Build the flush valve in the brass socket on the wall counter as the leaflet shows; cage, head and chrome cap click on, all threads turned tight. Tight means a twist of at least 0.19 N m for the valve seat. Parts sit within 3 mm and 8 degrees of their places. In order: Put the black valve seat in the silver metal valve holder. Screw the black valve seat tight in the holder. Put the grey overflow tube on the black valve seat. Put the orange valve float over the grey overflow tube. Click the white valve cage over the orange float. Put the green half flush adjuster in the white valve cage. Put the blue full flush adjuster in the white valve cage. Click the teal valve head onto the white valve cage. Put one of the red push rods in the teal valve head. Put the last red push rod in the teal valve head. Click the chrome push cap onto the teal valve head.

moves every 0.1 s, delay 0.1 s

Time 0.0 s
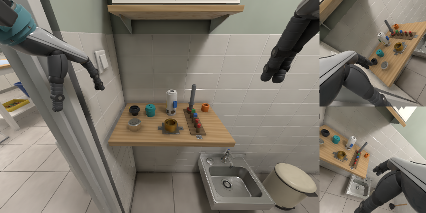C531 R540516279500600500532500595096t515488623i521606624m504606625e596494230 L454533312500600500467500406096t515512623i521394624m504394625e384523280 E519530

hold
R500498500 L500498500
R500494499e499499504 L500494499e502498503
R499489498e499496505 L500489498e502495504
R499484498e498490504 L499484498e502490502
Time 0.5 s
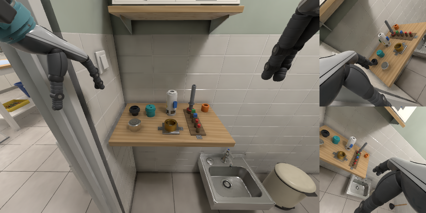C531 R541515279500600500532500595096t515488623i521606624m504606625e596495231 L454533312500600500467500406096t515512623i521394624m504394625e384524281 E519530

R499480498501500500500e497486502 L499480499501500500500e502485501
R500476499e497484501 L500476499e503482500
R500473500e495483500 L500472499e505479501
R500475500e495483499 L500475500e504481500
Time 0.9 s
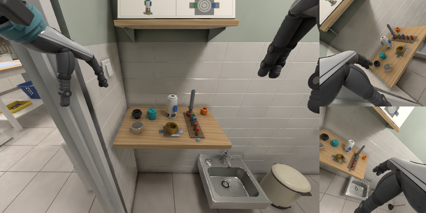C531 R542515282500600501532499595096t515488623i521606624m504606625e597497236 L455533316500600501467501406096t515512623i521394624m504394625e387526286 E519530

R500479500e496484499 L500479500e503482499
R500480500e497484498 L500480500e502482498
R500481500e497483498 L500480500e501483498
R500480500e497483498 L500480500e501482498
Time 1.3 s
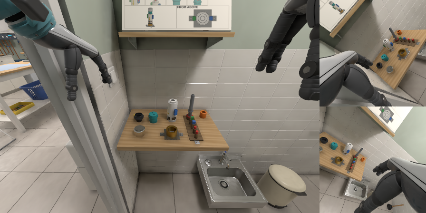C531 R543514287500600501532499595096t515488623i521606624m504606625e596500240 L456531320500600501467501406096t515512623i521394624m504394625e390528290 E519530

R500479500e497482498 L500479500e502481498
R500478500e497482497 L500478500e502480498
R500480500e497482497 L500480501e501481497
R500480500e497483498 L500480501e502482498
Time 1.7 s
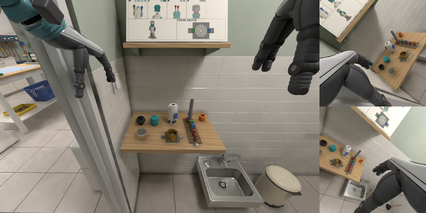C531 R545515292500600501532499595096t515488623i521606624m504606625e597502244 L458532325500600501467501406096t515512623i521394624m504394625e393529294 E519530

R500479501e496483499 L500479500e502481498
R500480501e497483498 L500480500e502482498
R500481500e497483498 L500481500e502482498
R501481500e497484499 L501481500e502482499
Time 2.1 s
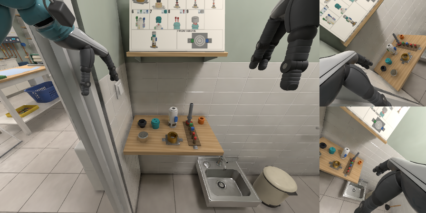C531 R546515296500600501532499595096t515488623i521606624m504606625e597504247 L459532329500600501467501406096t515512623i521394624m504394625e395530297 E519530

R501481501e497484499 L501480501e502482499
R500480501e496484499 L500480501e503483499
R500483500e497485500 L500483501e502485499
R500482501e497485500 L500482501500500500500e503484499
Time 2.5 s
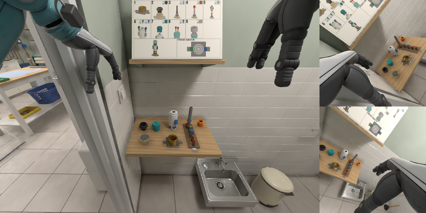C531 R547515299500600501532499595096t515488623i521606624m504606625e596506249 L461532332500600501467501406096t515512623i521394624m504394625e397531299 E519530

R501481501500500500500e496485501 L500482500e503484500
R500482501e496486502 L500483500e503486500
R500486501e498488502 L500485501e502487500
R500490501e499490502 L500489501499500500500e502490501
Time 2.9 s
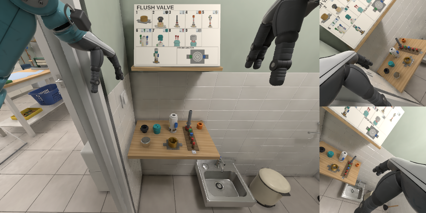C531 R548516302500600501532499595096t515488623i521606624m504606625e596508253 L462534335500600501467501406096t515512623i521394624m504394625e399533302 E519530

R501495501499500500500 L501495501e503496502
Le504501503
hold
hold
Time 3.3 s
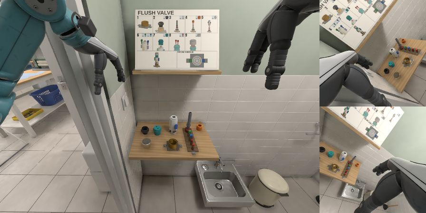C531 R549518304500600500532500595096t515488623i521606624m504606625e597510254 L462536337500600500467500406096t515512623i521394624m504394625e400535304 E519530

hold
hold
R502510499e507501496 L501499496
R504523498500501500500e514503492 L502499492e498495496
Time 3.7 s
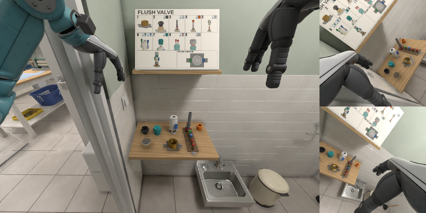C531 R549518304500600500532500595096t515488623i521606624m504606625e596509254 L462535337500600500467500406096t515512623i521394624m504394625e401535304 E519530

R506536496500502500500e520504486 L504499486e495492494
R508546495500502500500e522503482 L505499482e495490493
R509551495500502500500e521504481 L505498478e495489493
R509552495500502500500e519511488 L505498474e495488492
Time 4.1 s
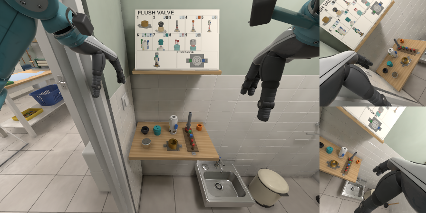C531 R552536302501600500534500594096t515488623i521606624m504606625e604511249 L464535330500600500467500406096t515512623i521394624m504394625e399532302 E519530

R509552494500502500500e517519495 L503498472500500500500e494488491
R508552495500502501500e515523498 L500497472e491487489
R508552495500502501500 L495498472e490491488
R509551495500503500500 L491498473e489492486
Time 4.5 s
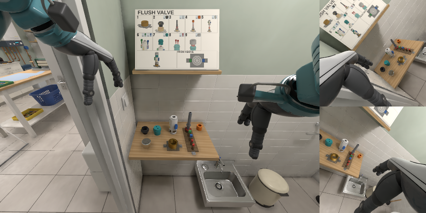C531 R556558300500600500537500593096t515488623i521606624m504606625e612518245 L464534318500600501467501406096t515512623i521394624m504394625e396527298 E519530

R509552494 L487498476e485494483
R508552495500502500500 L484498478
R508552495500502500500 L481498479
R509552495500502500500 L480498482
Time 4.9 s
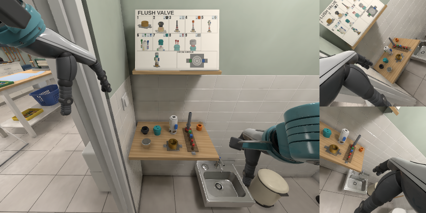C531 R559581298500600500541500591096t515488623i521606624m504606625e616529245 L458534308500600501467501406096t515512623i521394624m504394625e390525291 E519530

R509551495500502500500 L482498485
R508548495500502500500 L485498488
R506539495500502500500 L488499492
R504527497 L492499495
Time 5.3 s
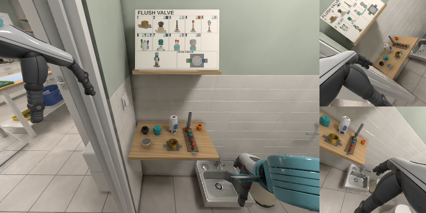C531 R563602295500600500543500590096t515488623i521606624m504606625e619543245 L451533302500600500467500406096t515512623i521394624m504394625e385527286 E519530

R503514499 L496499497
hold
L500500500
hold
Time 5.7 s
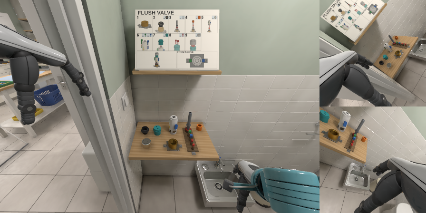C531 R564608295500600500544500590096t515488623i521606624m504606625e620547244 L449533301500600500467500406096t515512623i521394624m504394625e383528285 E519530

E500498
E497481
E492451
E487421
E484403
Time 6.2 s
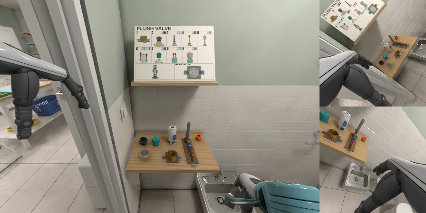C524 R562611296500600500542500591096t515488623i521606624m504606625e619551247 L448536300500600500469500405096t515512623i521394624m504394625e382532282 E517523

E484406
E488429
hold
hold
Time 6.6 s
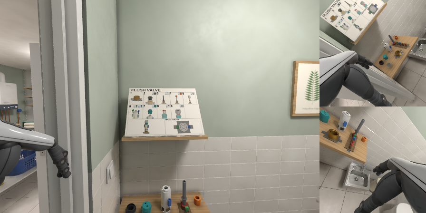C502 R558621302500600500536500593096t515488623i521606624m504606625e618561256 L443546298500600500475500403096t515512623i521394624m504394625e379542277 E514502

hold
hold
hold
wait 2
B502499503
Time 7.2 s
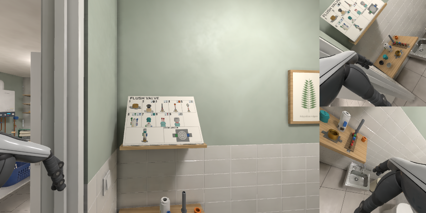C500 R557622302500600500536500593096t515488623i521606624m504606625e618561257 L443547298500600500476500403096t515512623i521394624m504394625e379542277 E513500

B506497511
R500501500 B512495523
B519492535
B526490546
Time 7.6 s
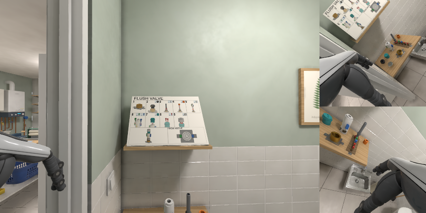C500 R557622303500600500536500593096t515488623i521606624m504606625e618562258 L443547298500600500476500403096t515512623i521394624m504394625e379543277 E513500

B531488555
B535486563
B538485568
B540485572
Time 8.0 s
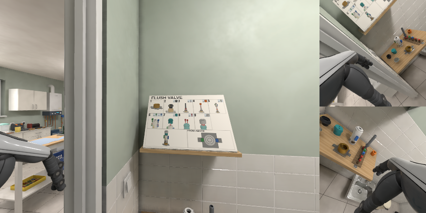C500 R557622302500600500536500593096t515488623i521606624m504606625e617562252 L443547298500600500476500403096t515512623i521394624m504394625e379542278 E513500

B541485574
B541485574
B540485571
B538486567
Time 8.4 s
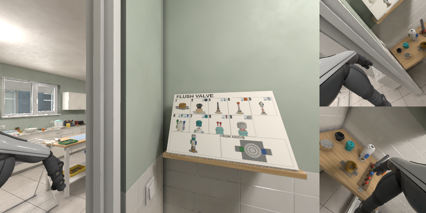C500 R557622302500600500536500593096t515488623i521606624m504606625e617562257 L443547298500600500476500403096t515512623i521394624m504394625e378542277 E513500

B534487561
B529489553
B524491544
B518493533
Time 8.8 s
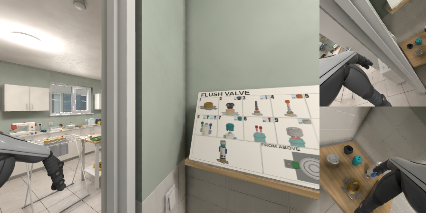C500 R557622302500600500536500593096t515488623i521606624m504606625e617561254 L443547298500600500476500403096t515512623i521394624m504394625e379542277 E513500

B512495522
B505497510
hold
hold
